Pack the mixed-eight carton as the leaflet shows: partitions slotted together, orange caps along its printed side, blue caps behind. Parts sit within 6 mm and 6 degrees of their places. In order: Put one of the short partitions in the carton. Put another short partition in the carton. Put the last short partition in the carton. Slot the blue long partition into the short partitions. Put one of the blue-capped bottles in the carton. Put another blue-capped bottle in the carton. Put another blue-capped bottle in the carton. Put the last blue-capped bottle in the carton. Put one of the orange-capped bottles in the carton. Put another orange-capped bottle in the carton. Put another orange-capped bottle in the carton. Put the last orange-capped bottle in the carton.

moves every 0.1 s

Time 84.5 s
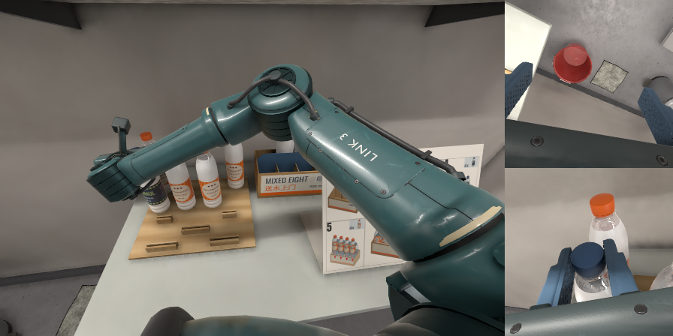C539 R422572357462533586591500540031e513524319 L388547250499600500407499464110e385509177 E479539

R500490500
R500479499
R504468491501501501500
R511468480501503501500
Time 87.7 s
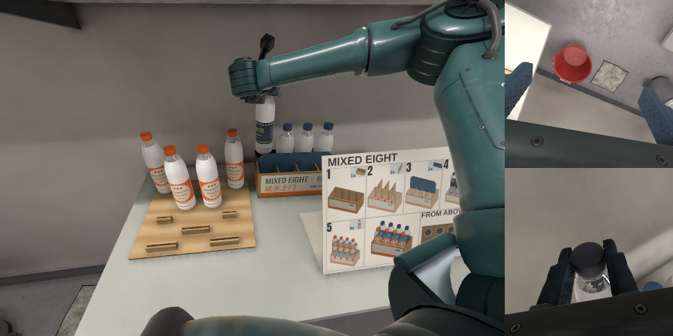C539 R512542400526533591596500473031e566505323 L388548250499600500407499464110e385509176 E479539

hold
hold
hold
R502502495
R503504492
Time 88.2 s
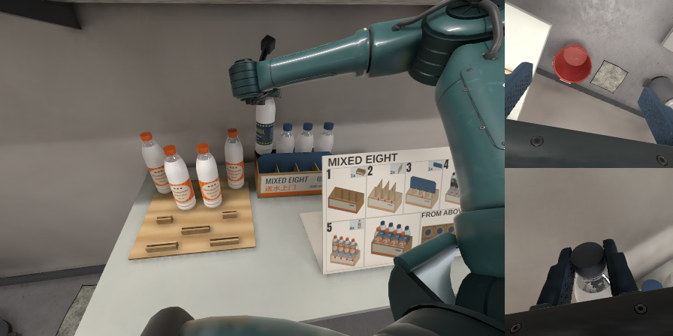C539 R512543398526533591596500473031e567506323 L388548250499600500407499464110e385509176 E479539

R504504492
R503503494
R502507497
R500512498
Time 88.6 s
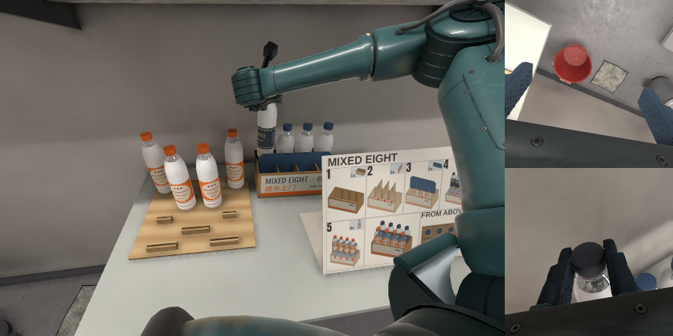C539 R513546397526533591596500473031e568506323 L388548250499600500407499464110e385509177 E479539

R500519499
R500523500
R500528500e494510506
R499532499e493511506
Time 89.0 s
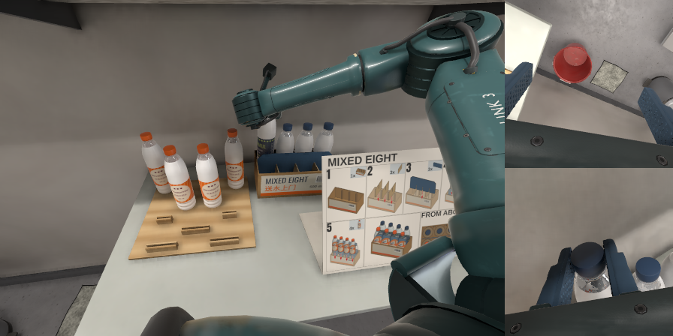C539 R513557397526532591596500473031e567511325 L388548250499600500407499464110e385509176 E479539

R499534499e492515507
R500533499e493516507
R501528499e494514506
R501521499e495510504
